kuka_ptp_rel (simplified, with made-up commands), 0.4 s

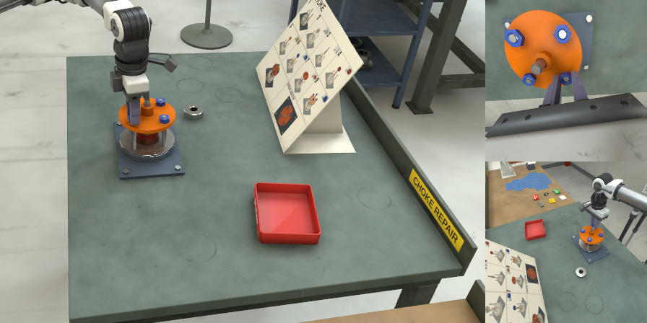R joints -39 92 84 120 85 94 102, 632 -150 127, 0 -1 -100, -5 -100 1, 21. Torso joints 673. Base. Camera 327 -1217 896, 38 68 -62, 90 -42 10

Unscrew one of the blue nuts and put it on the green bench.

PTP_REL {A1 -0.25, A2 2.38, A3 0.82, A4 -0.22, A5 -1.91, A6 -1.95, A7 -49.50}
GRIP(0.3)
SET_torso({t1 -3.3})
